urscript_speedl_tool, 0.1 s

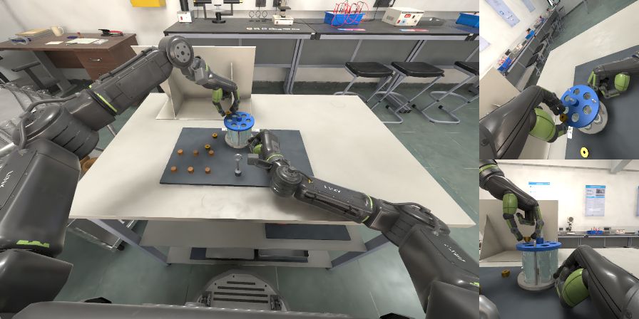R 41 401 449, -52 57 64, 35 -54 77, 0, tips 21 44 81, 17 50 125, 6 43 74, -10 41 66, -22 39 60. L -39 311 504, 7 100 4, -87 8 -49, 21, tips 15 -29 124, 24 -65 125, 6 -65 126, -10 -40 65, -22 -39 59. Base. Head 2 48. Camera 1277, 0 74 67, 100 0 0

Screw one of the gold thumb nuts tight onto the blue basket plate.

speedl(in_tool([0.000, 0.000, 0.000, 0.00, 0.00, 0.00]), a=5) # right
rq_move(254) # right
set_thumb([0.000, 0.000, 0.000]) # right
set_index([0.000, 0.000, 0.000]) # right
set_middle([0.000, 0.000, 0.000]) # right
set_ring([0.000, 0.000, 0.000]) # right
set_little([0.000, 0.000, 0.000]) # right
speedl(in_tool([0.001, 0.003, 0.006, 0.00, -0.17, -1.58]), a=5) # left
rq_move(200) # left
set_thumb([0.000, 0.000, 0.000]) # left
set_index([0.000, 0.000, 0.000]) # left
set_middle([0.000, 0.000, 0.000]) # left
set_ring([0.000, 0.000, 0.000]) # left
set_little([0.000, 0.000, 0.000]) # left
set_base([0.000, 0.000, 0.00])
set_head([0.00, 0.00])
